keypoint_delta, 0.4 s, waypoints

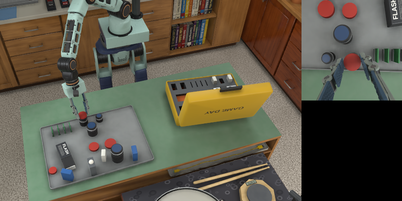R -321 1319 1110, 15 97 -21, -82 0 -57, 42. Base. Camera 2294, 2 74 67, 100 -2 0

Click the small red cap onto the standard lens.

R500521500494500495508500505
